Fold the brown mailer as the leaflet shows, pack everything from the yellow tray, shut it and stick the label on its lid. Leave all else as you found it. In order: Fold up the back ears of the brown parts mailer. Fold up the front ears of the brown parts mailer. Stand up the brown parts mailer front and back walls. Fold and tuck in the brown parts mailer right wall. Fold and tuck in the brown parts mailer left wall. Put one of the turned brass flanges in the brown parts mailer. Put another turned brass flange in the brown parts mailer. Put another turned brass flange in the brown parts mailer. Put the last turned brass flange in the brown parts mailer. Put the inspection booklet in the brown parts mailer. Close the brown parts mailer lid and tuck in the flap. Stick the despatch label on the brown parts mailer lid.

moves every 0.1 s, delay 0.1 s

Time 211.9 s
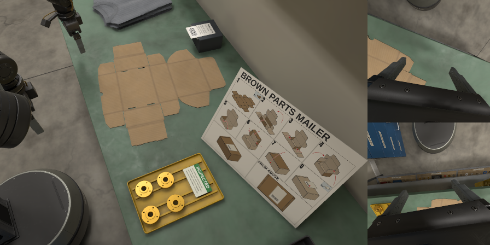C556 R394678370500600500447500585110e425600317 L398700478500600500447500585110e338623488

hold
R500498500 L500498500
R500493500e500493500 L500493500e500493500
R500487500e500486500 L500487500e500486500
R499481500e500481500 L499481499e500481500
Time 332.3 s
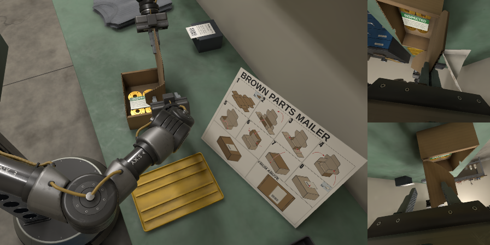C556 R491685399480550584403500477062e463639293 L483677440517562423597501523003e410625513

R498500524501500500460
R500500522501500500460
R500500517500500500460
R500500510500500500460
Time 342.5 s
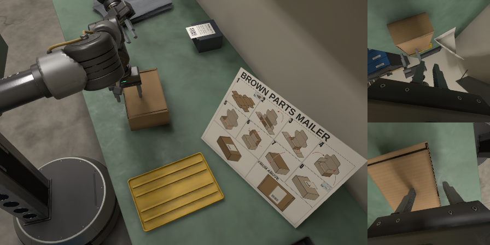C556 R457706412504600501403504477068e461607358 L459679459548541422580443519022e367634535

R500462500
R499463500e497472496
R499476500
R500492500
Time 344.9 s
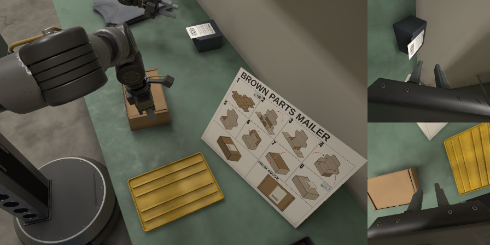C556 R482684379517598504525500403030e462579326 L500685511595524478526404508030e375645530

R500500499 L501498499
hold
hold
hold
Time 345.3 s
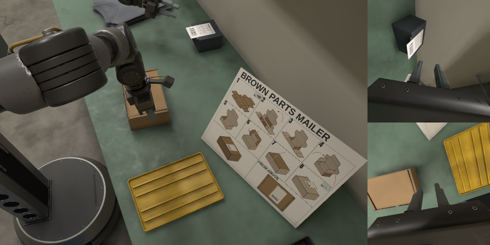C556 R482684378517598504525500403030e462579326 L500685511595524478526404508030e375645530

L509527497
L517552495
L521554493
L522536495500500500500
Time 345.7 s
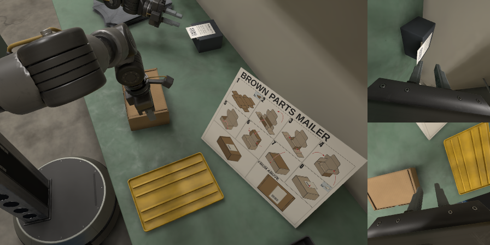C556 R482683378517598504525500403030e462579326 L505698510595524478526404508030e381652525

L522519494
L520509494
L513502496
L507501499500499500470
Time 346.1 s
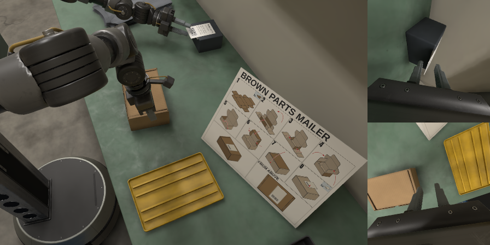C556 R482684378517598504525500403030e462579326 L514706507594524477526404508030e391659515

hold
hold
hold
hold
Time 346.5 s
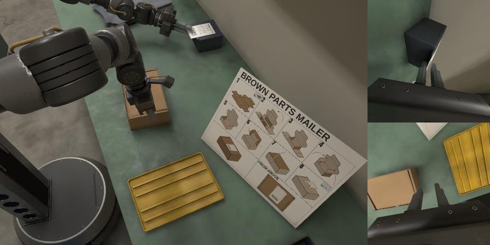C556 R482684378517598504525500403030e462579326 L515706508595524478526404509005e393659513

hold
hold
hold
hold
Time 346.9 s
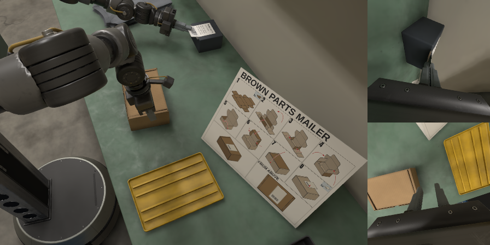C556 R482684378517598504525500403030e462579326 L515705508595522478525403508000e393659513

hold
L498499499
L496492499
L493480500
L489470501500501501500
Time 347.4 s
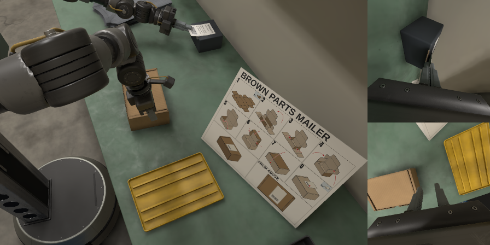C556 R483684378517599504525500403030e462579326 L514703507595523478526404509000e392658515

R498498500 L486461500e483474524
L484459497e480473524
R501500502 L481467486e479480520
R501501503 L478476473500501499500e480489514
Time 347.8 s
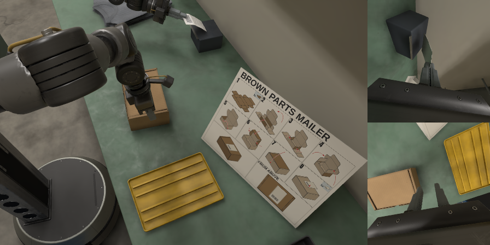C556 R482683378517598504525500403030e462579326 L508687507595524478526404508000e384649524

R501500505 L474487458e482497509
R501500506 L472495447500501499500e486505504
R501500506 L471500441500502498500e491510500
R502500506 L471501442
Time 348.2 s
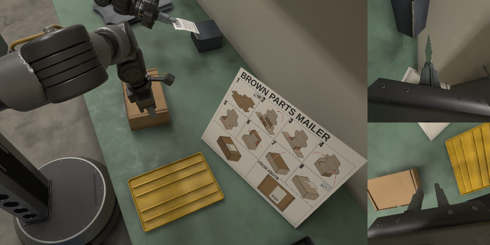C556 R483684381517598504525500403030e462580328 L497682488595523477525404508000e377647529

R502500507 L471502442500501499500
R501500507 L470501440500501499500
R501499507 L471500441500502498500
R502499507 L470501441
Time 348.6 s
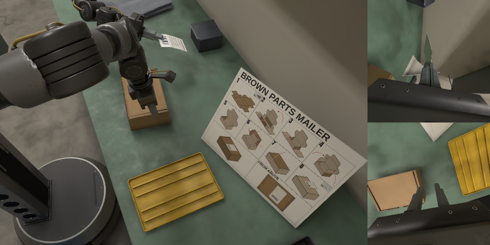C556 R484684384517598504525500403030e462580330 L484683463595522476524403507000e375653526

R502500506 L471501442501501498500e508532478
R501500506 L471501441501501498500
R501500507 L471501440
R501500507 L471501441500501499500
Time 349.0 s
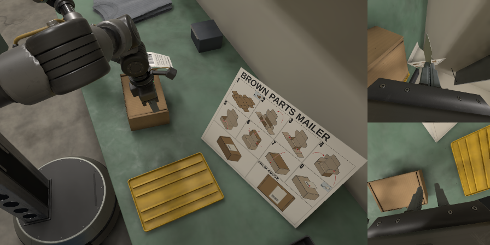C556 R484683386517598504525500403030e462581333 L472683438595520474522403506000e378667517

R501500506 L471500442500501498500
R501500506 L472500446500501498500e493551440
L482501466
hold
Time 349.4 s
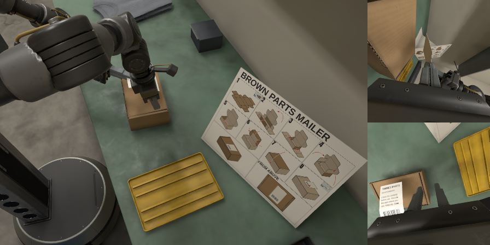C556 R485683389517598504525500403030e461581335 L460684415594518472521402506000e377689495

L500500499
L501500501
hold
hold
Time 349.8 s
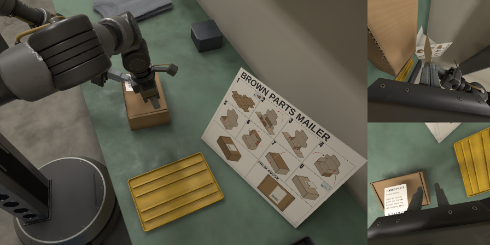C556 R485684389517598504525500403030e461581336 L460684414594518473520402506000e377692490

hold
R499499500 L499500500
hold
hold
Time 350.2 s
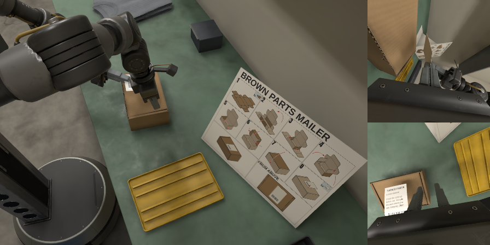C556 R485683389517598504525500403030e461581336 L460684414594518473520402505000e377692491

hold
hold
R500508526 L502508501
R500516553 L504517501
R498521564 L505521503
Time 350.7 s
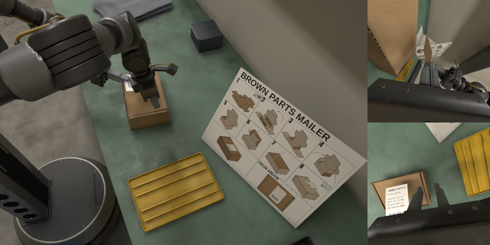C556 R485684392517598504525500403030e461583339 L460685414594518473520402505000e376692491

R498521559 L504521504500500499500
R498522539e493531536 L501520501501500498500
R499523520e498530519 L497520497501500497500
R500524507e500524510 L495520496501500496500
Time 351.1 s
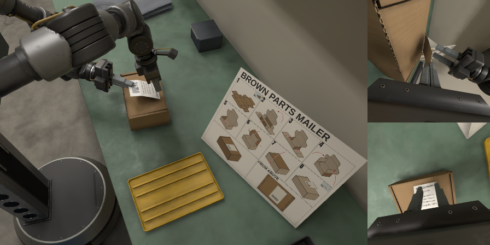C556 R484693416516599503525499403030e457595360 L462694415595517473519402505000e374692492

R501524502 L496519498501500496500
R501521501 L497512500501500497500
R499518501
R499510500e503513497
